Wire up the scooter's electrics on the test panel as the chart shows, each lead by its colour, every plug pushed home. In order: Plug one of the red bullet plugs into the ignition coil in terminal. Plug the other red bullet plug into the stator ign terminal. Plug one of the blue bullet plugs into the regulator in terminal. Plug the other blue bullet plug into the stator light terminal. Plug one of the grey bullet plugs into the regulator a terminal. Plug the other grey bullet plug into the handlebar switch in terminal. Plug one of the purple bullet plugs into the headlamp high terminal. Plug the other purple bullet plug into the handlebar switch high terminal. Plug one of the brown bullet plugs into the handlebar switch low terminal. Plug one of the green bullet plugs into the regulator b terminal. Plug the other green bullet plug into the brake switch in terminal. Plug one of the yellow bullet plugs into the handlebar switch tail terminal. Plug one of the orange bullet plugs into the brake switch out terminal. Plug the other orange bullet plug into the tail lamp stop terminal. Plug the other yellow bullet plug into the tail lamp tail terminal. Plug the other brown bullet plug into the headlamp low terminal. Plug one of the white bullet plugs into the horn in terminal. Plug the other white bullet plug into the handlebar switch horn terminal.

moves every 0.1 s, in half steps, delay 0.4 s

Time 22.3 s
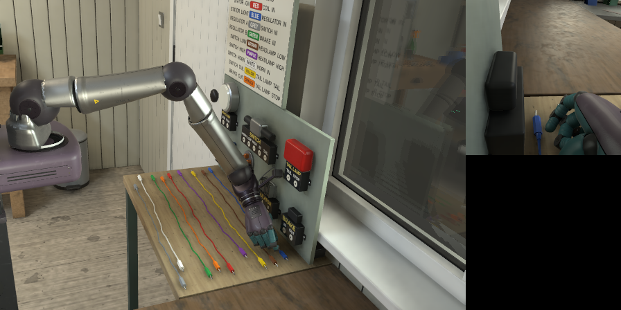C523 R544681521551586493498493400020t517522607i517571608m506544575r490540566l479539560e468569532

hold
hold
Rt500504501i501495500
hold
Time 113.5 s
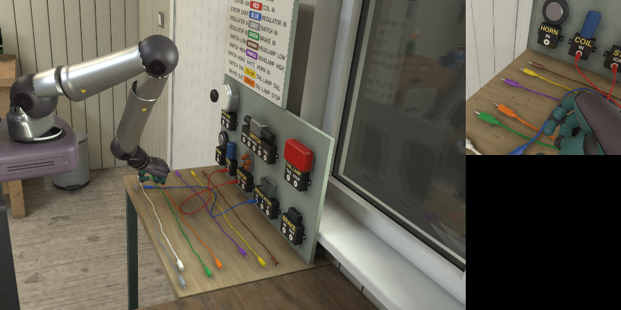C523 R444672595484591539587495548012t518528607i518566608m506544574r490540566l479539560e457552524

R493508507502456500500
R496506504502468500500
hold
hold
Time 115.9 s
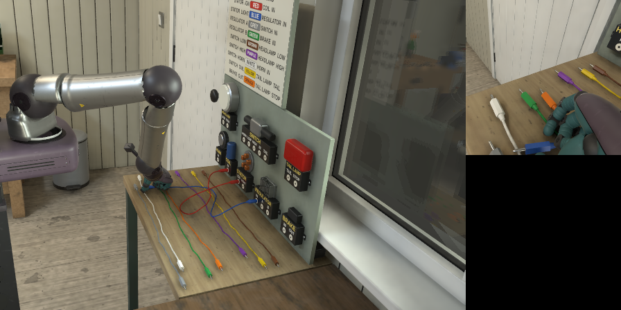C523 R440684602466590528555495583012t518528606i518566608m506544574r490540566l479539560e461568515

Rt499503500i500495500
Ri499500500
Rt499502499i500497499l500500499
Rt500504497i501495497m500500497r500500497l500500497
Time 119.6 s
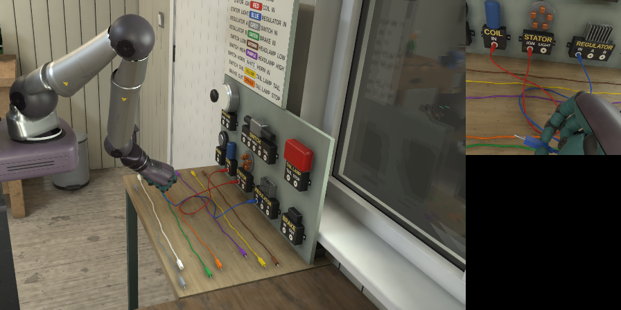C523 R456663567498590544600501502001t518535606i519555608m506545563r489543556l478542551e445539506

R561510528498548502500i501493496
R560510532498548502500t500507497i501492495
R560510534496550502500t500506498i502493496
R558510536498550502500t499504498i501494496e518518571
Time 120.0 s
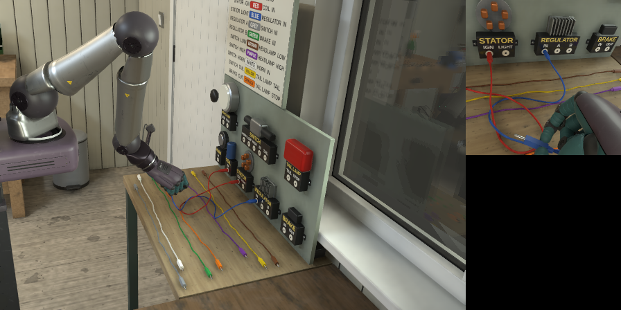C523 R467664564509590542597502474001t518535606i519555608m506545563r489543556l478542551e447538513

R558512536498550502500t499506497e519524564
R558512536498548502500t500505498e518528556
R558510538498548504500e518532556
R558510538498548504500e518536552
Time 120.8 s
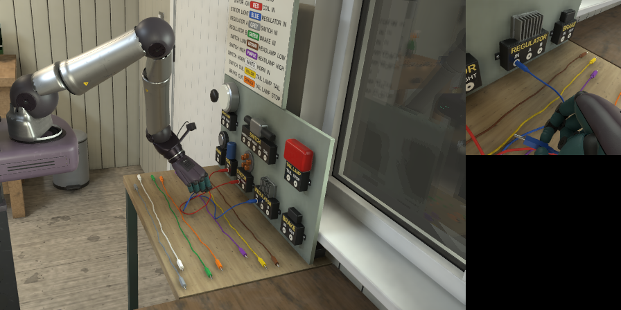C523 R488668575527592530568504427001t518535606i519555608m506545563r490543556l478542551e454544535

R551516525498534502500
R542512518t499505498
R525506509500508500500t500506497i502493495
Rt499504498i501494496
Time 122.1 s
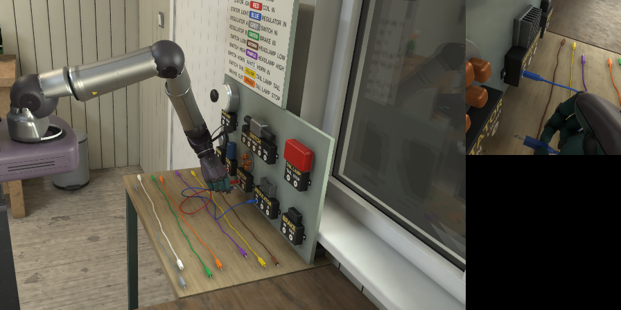C523 R507672585534593515531504405001t518534606i519555608m506545563r490543556l478542551e459559548

R515498506
R511498505
R508498503
R506498501
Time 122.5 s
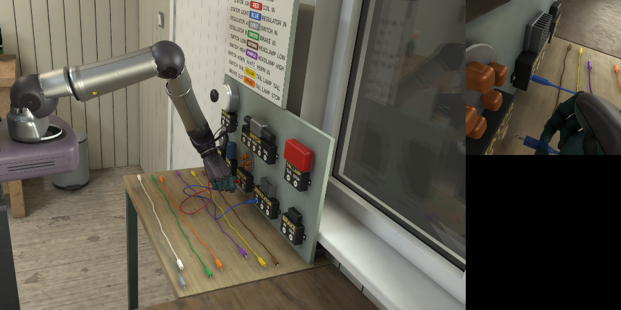C523 R510672586534593514535502406001t518534606i519555608m506545563r490543556l478542551e459559549

R506496499
R504496500
hold
hold
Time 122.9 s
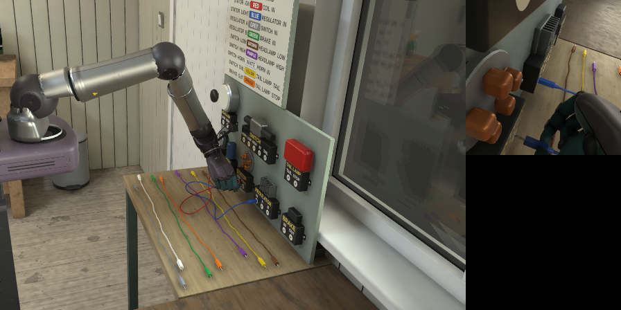C523 R512672587534593515535502406001t518534606i519555608m506545563r490543556l478542551e459560549

hold
R502498500t501508496i502491494r500499501
R504498502t502513493i503487491m500499501l501499501
R506498503t503517491i504484488
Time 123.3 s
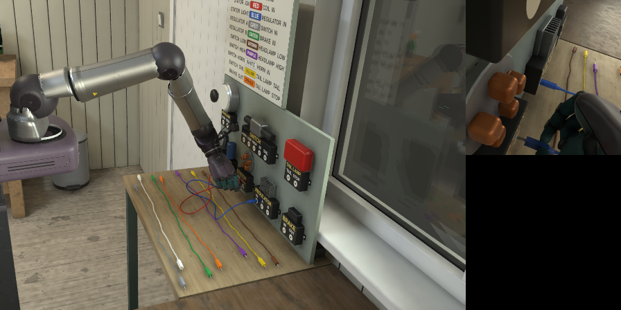C523 R513672587534593515535502406001t517534606i519555608m506545563r490543556l478542551e459560549

R507498505t503519489i504482486
R509498505t504521487i505480484m500501499r500501499l500501499
R511498505
R511496507
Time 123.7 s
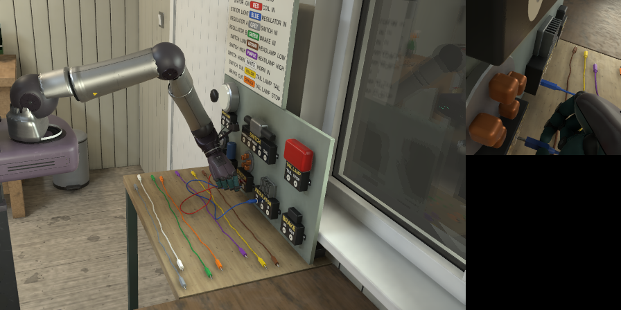C523 R513671587534593515535502406000t517534606i519555608m506545563r490543556l478542551e459560549

R513496509t504520488
R517496510
R517498512
R519498512
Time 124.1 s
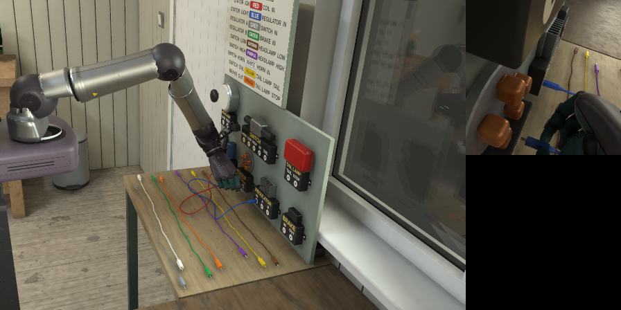C523 R514671588534593515535502407000t516535606i519555608m506545563r490543556l478542551e459561550

R519498512
Rt506520487i505480484
hold
hold
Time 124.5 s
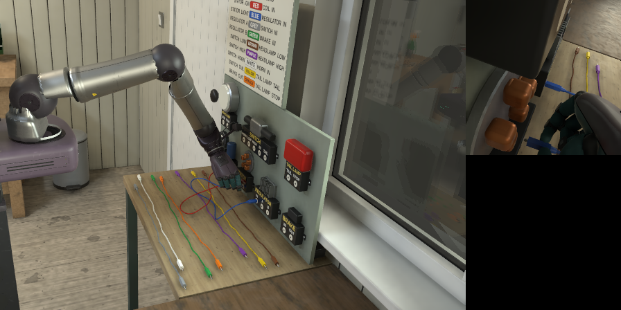C523 R515671588534593515535502406000t514536606i519556609m506545563r490543556l478542551e459562550

R504498504t506518489i504481486
R496498498500500500500t505512493i503487491
R494498497t502504498i501495497
Rt500499500i500501500
Rt500497500i500503500
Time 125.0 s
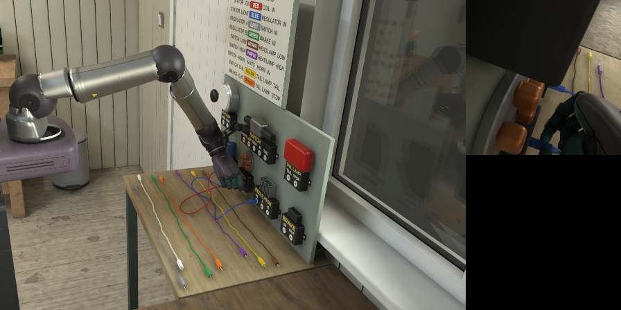C523 R516671589533593515535502406000t514536606i518556609m506545563r490543556l478542551e459562550

Rt499495500i499505500
Rt501492502i499508499m500499505r500498503l501498502
Rt502492502i499505499m500498507r500499503l500499503
Rt504494501i500502499m500498507r500498507l501498506
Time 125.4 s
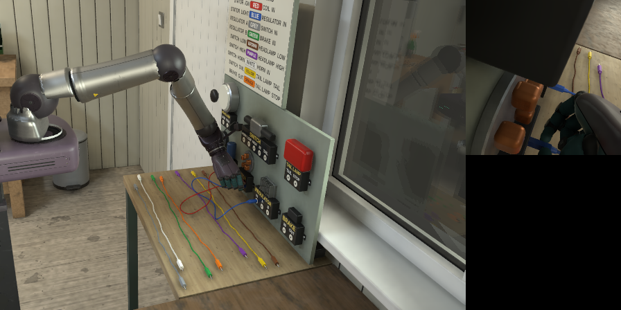C523 R516671589533593515535502406000t514536606i518556609m506545563r490543556l478542551e459561550

Rt503496500m500500506r500500504l500499503
Rm500500504r500500503
R498500498t501499500r500500502l500500502
R494494497m500500502
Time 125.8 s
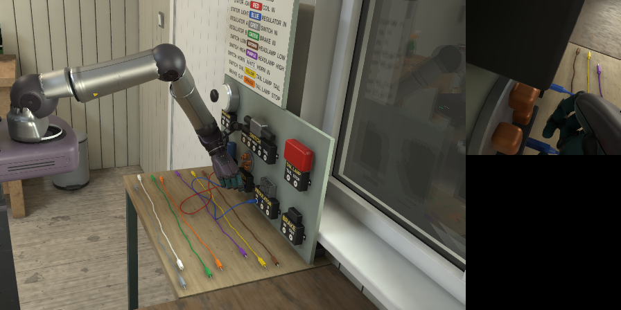C523 R516671588533593515535502406009t515529607i518564608m506544567r490542558l478541553e459561550

R487486493t500496500i499503500r500500502
R474476485r500500502l500500502
R463470474500502500500t499499500i500502500
R452470449500510498500t499503500r500499501
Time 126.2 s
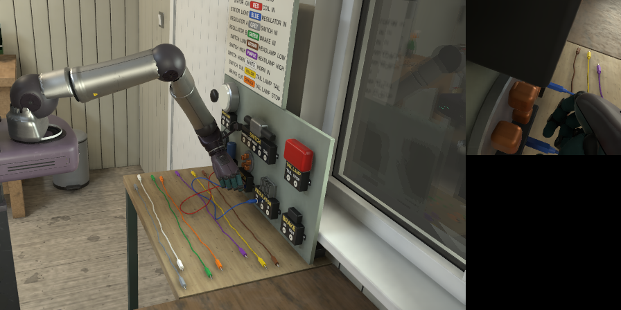C523 R516671588533593515535502406012t518527606i518564608m506543573r490541563l478540556e459561550

R450478423498520498500t499504500l501499501
R449488395498530498500
R453498378496536498500
R454502370496540498500e498484444
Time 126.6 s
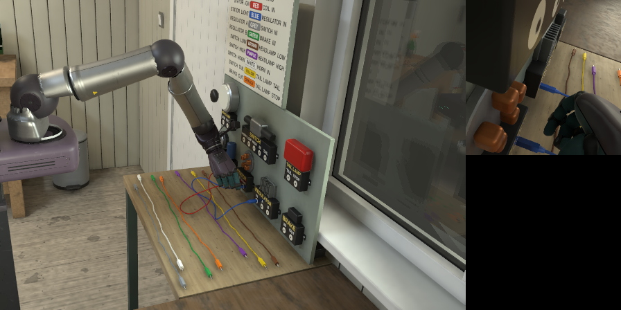C523 R513668587533593515535502406016t518524606i517566608m506543574r490541565l478540559e458557548

R456504368496540498500
R456504366496540498500
R456506366496540498500
R456506366496542496500
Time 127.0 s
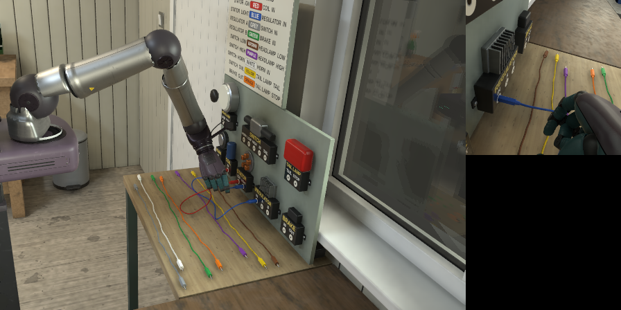C523 R505666571536593509522501402013t517527606i518566608m506543574r490540566l479539560e456551542

R456506366496542496500
R458504366496542496500
R456504368496540498500
R456504368496540498500
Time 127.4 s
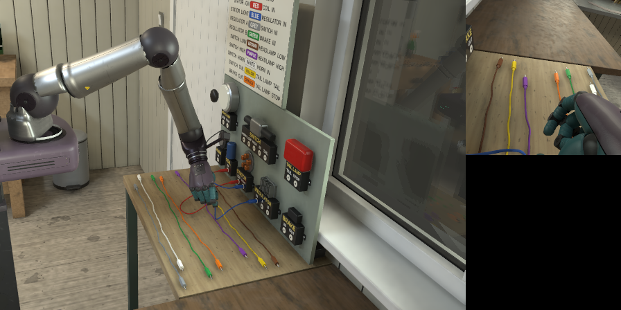C523 R498666549538592498499499400012t517527606i518566608m506543574r490540566l479539560e456548532

R456506368496540498500e485498433
R458506366496542496500
R458506368496540496500
R461508375498538496500
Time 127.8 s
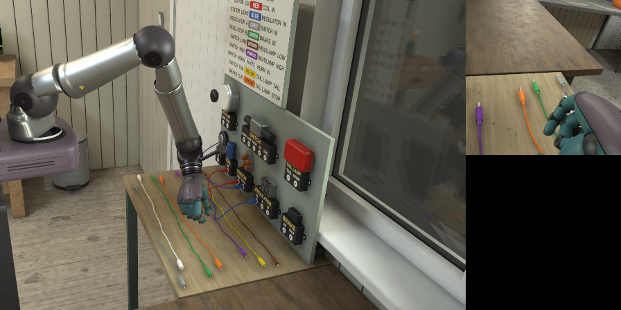C523 R491667527538591487475497403012t517527606i518566608m506543574r490540566l479539560e454547523

R468512391498534498500
R483524415498524498500
R496534444
R503530470
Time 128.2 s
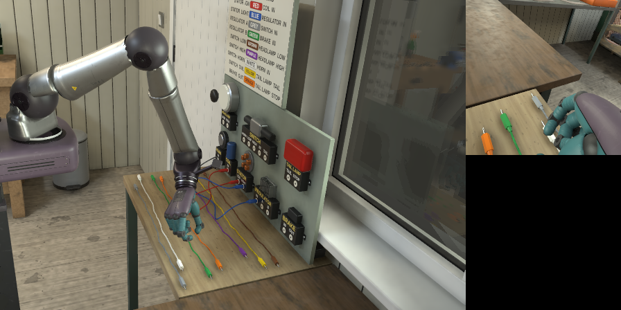C523 R485669504536590477454495412012t517527606i518566608m506543574r490540566l479539560e452546512

hold
hold
R498498500500500500500
R498498500
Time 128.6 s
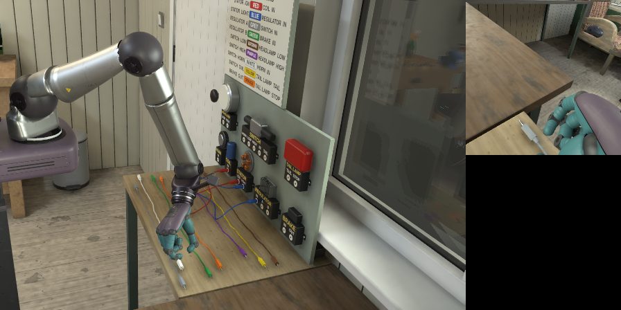C523 R481672488532590470440495420012t517527606i518566608m506543574r490540566l479539560e451549505

hold
R495502492
R492508479
R488516467
R488524461
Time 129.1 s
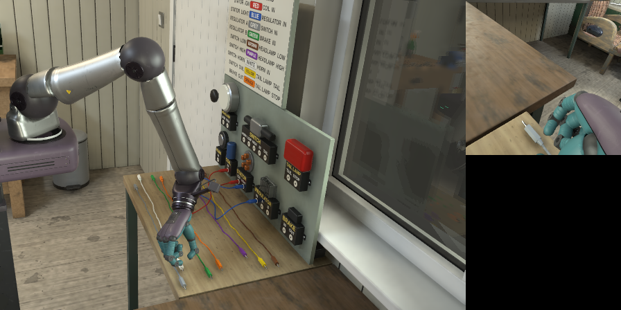C523 R482674486532590470440495420012t517527606i518566608m506543574r490540566l479539560e451551504

R488530465
R491532473
R492532483
R495528492
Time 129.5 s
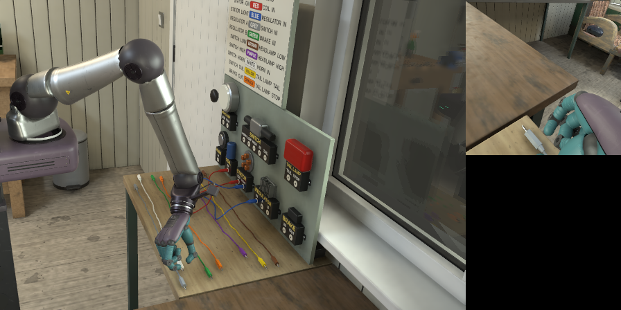C523 R481676483532590470440495420012t517527606i518566608m506543574r490540566l479539560e451551503

R496522496
R498514500
hold
hold
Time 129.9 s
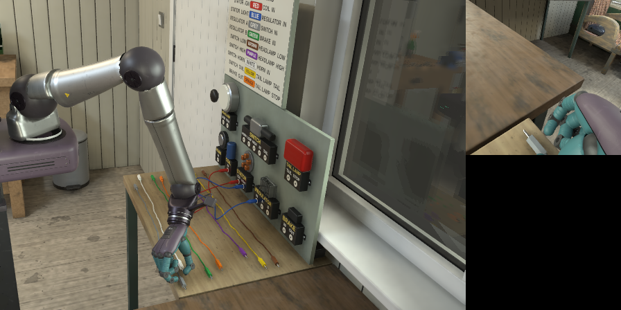C523 R480681479532590470440495420012t517527606i518566608m506543574r490540566l479539560e452555501

hold
Rt500503500i500495500
hold
Rt500503500i501495500
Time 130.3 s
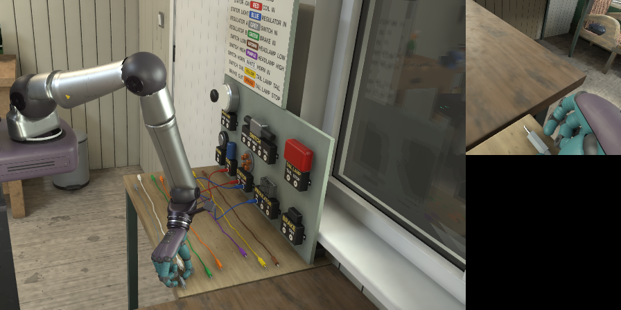C523 R480684478532590470440495420012t518528606i518566608m506543574r490540566l479539560e453558501

R498500498t500503501i501495500
Ri501495500
Rt499503500i500495500
Rt499503500i500495500
Rt500500499i500498499l500500499
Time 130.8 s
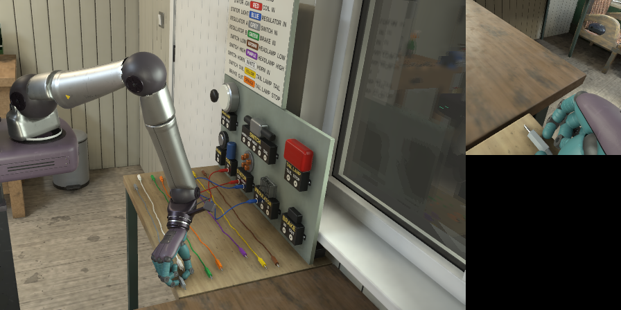C523 R480684479532590470440495420007t518530606i518561608m506543574r490540566l479539560e453558501

Rt500502498i501497497m500500497r500500498l500500498
Rr500500497l501500497
R498496500t500504499m500500497r500500497
R498488500t500501500i500498500m500500497r500500497l501500497
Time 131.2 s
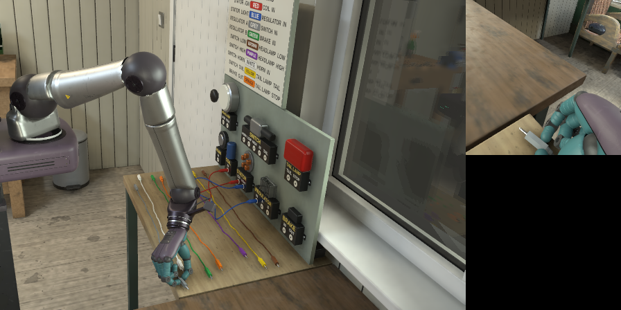C523 R480684478532590470440495420002t518533607i518557609m506543574r490540566l479539560e453558501

R496478500m500500497l500501498
R496470500t500501500r500501498e487476493
R494462499i500497499
R492456497
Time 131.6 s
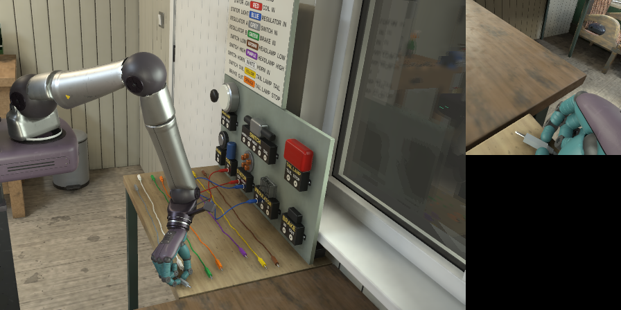C523 R480684478532590470440495420001t518534605i519556607m506544571r490540563l479539557e453558501

R492460497
R494474499
hold
hold
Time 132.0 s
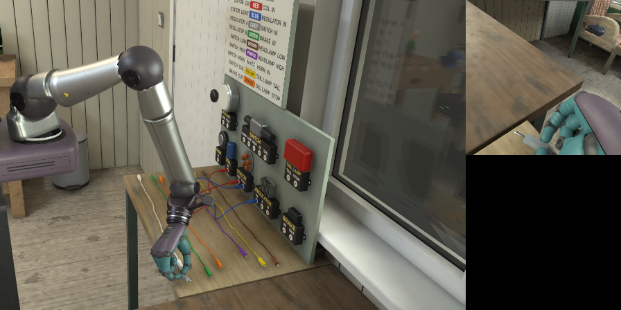C523 R479678478532590470440495420000t518534606i519555608m507544568r490541561l479540555e450553500

hold
R514486519500490500500t500503498i501496498
R530474539500482500500t500505498i501495497m500501498r500501498l500501498
R551458565500470500500m500500497
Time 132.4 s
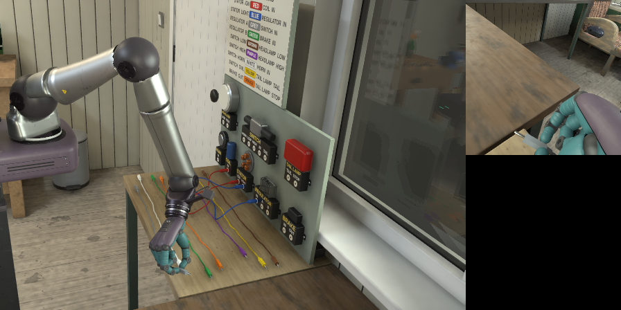C523 R478675478532590470440495420000t518534606i519555608m507544568r490541561l479540555e449550500

R563450580500464500500i501494497m500500497r500501497l500501498
R570444589502458500500m500500497l500501498
R575442597502454500500r499501498
R577440596502454500500e492462537
R579438600502452498500e492466535
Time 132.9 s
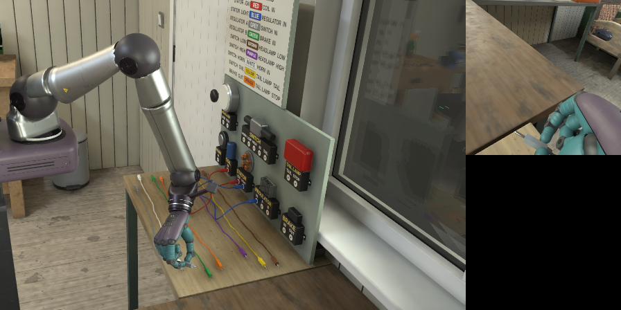C523 R483672483534590473447495415000t518534606i519555608m507544567r490541559l479541554e449548503

R577444602502454498500m500501499r500501499l500500499e493472533
R574454607502452498500e498480536
R563478616500454500500e508498539
R549502622500454500500
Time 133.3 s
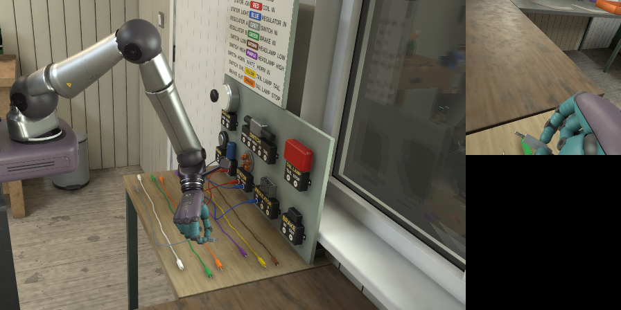C523 R495663499540590483470495405000t518534606i519555608m507544564r490542557l478542552e448541510

R529534624502454500500
R515556621502454498500
R506572614502454500500t501506497
R507576608502454500500t501505498
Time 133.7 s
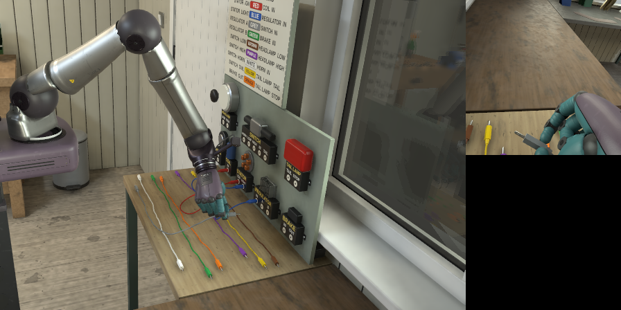C523 R508655517543590495496496400001t518534606i519555608m507545563r490543556l478542551e448537516

R525564586502458500500t501506497
R545548564502464498500t501508497i502493496
R552530539502476498500t501509496i502492495
R547516523t501510495i502491494
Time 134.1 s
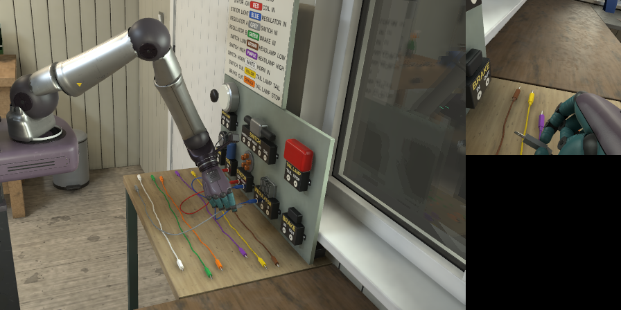C523 R512664540542590508525497403001t518534606i519555608m507545563r490543556l478542551e454546526

R530506513t501510494i501489493
Rt500507496i499492495
Rt500505498i498494497
hold
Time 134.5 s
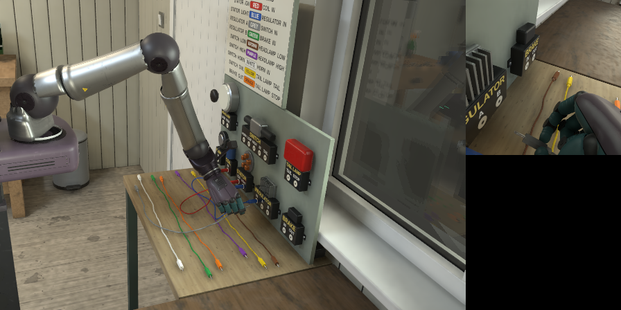C523 R517672550540590516542497409000t518535607i520555608m507545563r490543556l478542551e457552529

hold
R506500501
R515502504500502500500
R521502508
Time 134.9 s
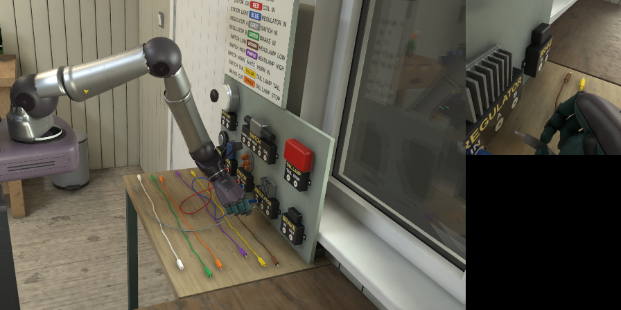C523 R521673552540590517544497410000t518535606i519555608m507545563r490543556l478542551e458554530

R521502508
R517500506
R513498505
R511498505
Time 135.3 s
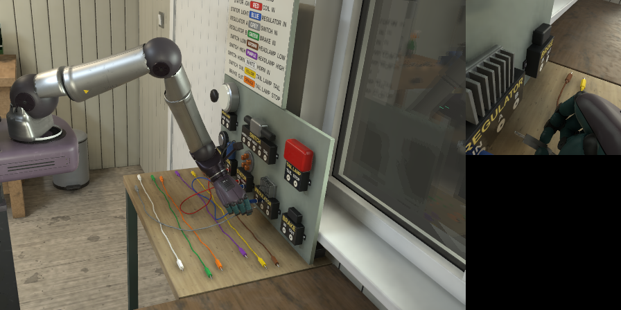C523 R523673553540590517544498410000t517534607i519555609m507545563r490543556l478542551e459555531

R509498505
R506496503t501507497i502493496
R504494502t501508496i502492495
R502492502t501509496i502491495
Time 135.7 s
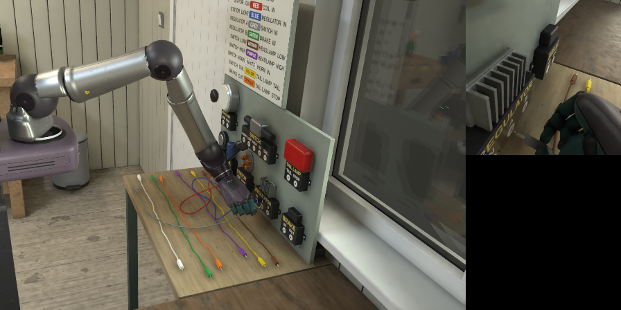C523 R526673554540590517543498410000t517535607i519555609m507545563r490543556l478542551e459556531

R502490502t501510495i501490494
R500488502t501511495i501488493
R500488502t502512494i501487492
hold
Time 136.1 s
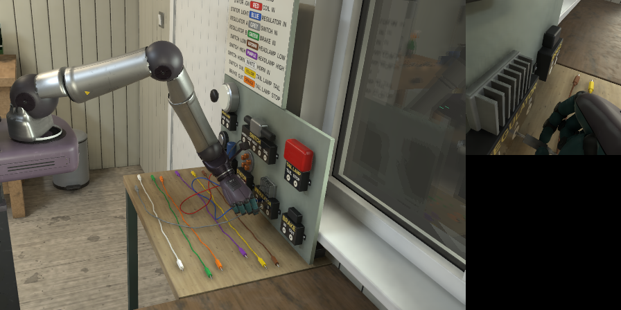C523 R527673554540590517543498410000t517535607i520555609m507545563r490543556l478542551e459556531

R500492500
hold
hold
hold
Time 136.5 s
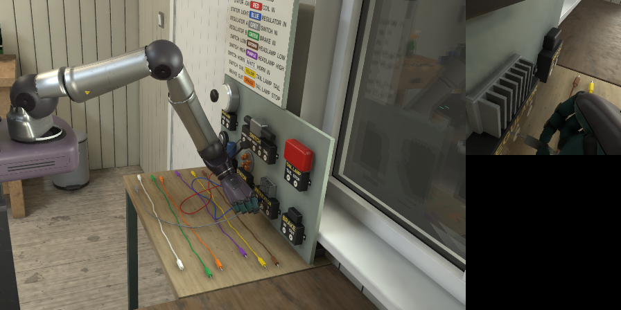C523 R527672554540590517543498410000t516536607i519555610m507545563r490543556l478542551e459556531

hold
hold
hold
hold
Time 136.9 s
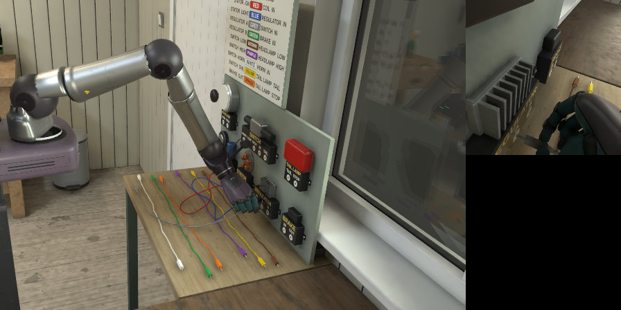C523 R527672554540590517543498410000t517536607i519555610m507545563r490543556l478542551e459555531

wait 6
R498496502t503517489i503482486
R501494506t504521486i504478483
R503494506t504522485
R505494506i505478482
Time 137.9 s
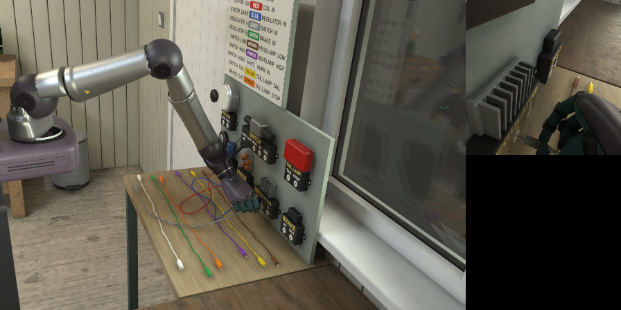C523 R527672554540590517543498410000t517536607i519555610m507545563r490543556l478542551e459555531

R507494507
R509494509
R511494511
R511494511e504510498
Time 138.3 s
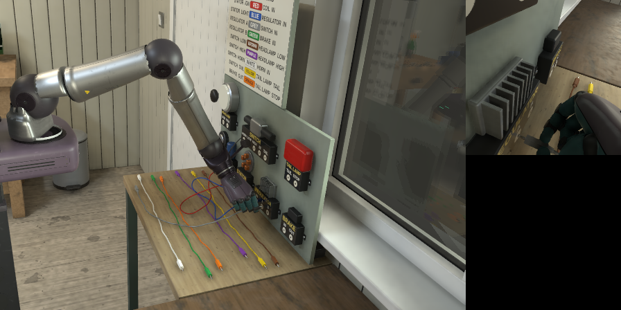C523 R527671555540590517543498410000t516536607i518555610m507545563r490543556l478542551e459555532

R513494513e504510498
R516494514e502506500
R518494514
R518494516
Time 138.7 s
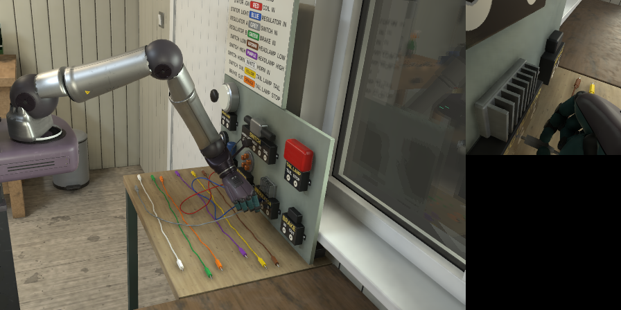C523 R528671555540590516543498410000t516537606i518555610m507545563r490543556l478542551e459556532

hold
hold
hold
R503496506500500500500t505519488i505478483
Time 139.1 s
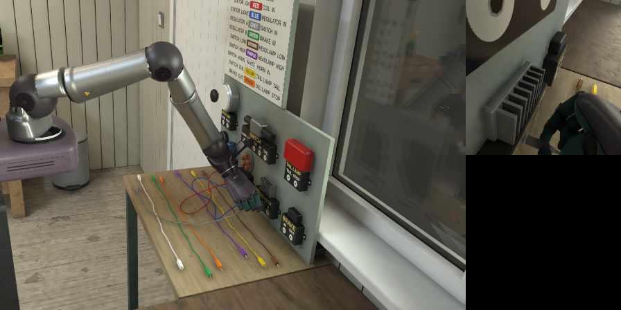C523 R530671556540590516543498410000t515537606i518556610m507545563r490543556l478542551e459557532

R496498498t504513492i504484489
R494498497t501505498i501494497
Rt500499500i500501500
Rt500497500i500503500
Rt500495500i500505500
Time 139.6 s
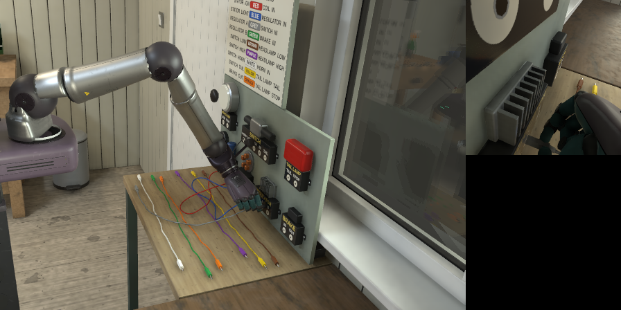C523 R530671556540590516543498410000t515537606i518556610m507545563r490543556l478542551e459557532

Rt501491500i499509498m500499505r500498503l501499504
R496502500t502490501i499506498m500499506r500499503l500499503
R496502502t503491501i500502498m500500506r500498506l501498506
Rt503492501i500499499m500500506r500500504l500499503
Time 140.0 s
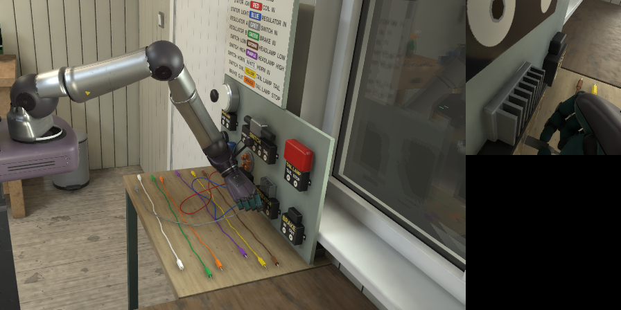C523 R530671556540590517543498410001t515536606i518558610m507545563r490543556l478542551e459556532

R497502506t503493501m500499505r500500504l500500503
R497500506t503494501i500499500r500500502l500500502
R493494507t503494501r500500502
R486488503t502497502i500501500m500500501r500499503l501499502
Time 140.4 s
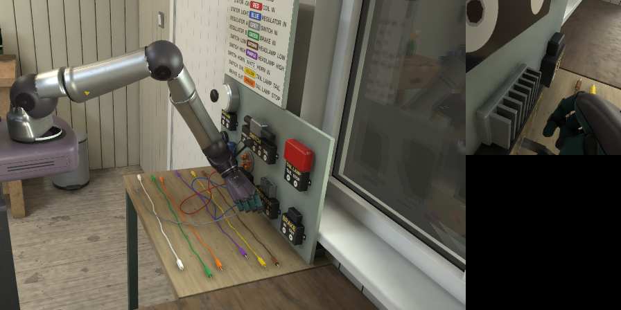C523 R529671555540590517543498410009t516530605i518564608m507544569r490541561l478540556e459556531

R472478499t500498501i500499499r500499502l501500501
R457474491498500500500t500503500i501496498m500500498r500500498l501500499
R435472493498490500500t499506498i501494497m500500497r500500497l501500497
R420476502500478500500t500502500i500502500m500500501r500500501l500500501
